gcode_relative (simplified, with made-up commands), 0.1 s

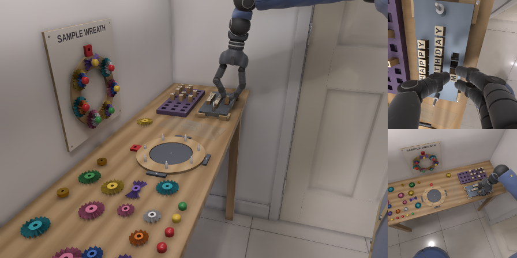R 748 -475 67, 5 14 -99, -93 -35 -10, 8, tips 0 -16 176, 15 14 178, -15 16 178. Base. Camera 218 540 478, 51 -74 -45, -83 -56 0

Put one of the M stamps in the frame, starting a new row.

G91 G1 X-0.5 Y-0.8 Z-1.2 A0.0 B0.0 C0.0 S0.0
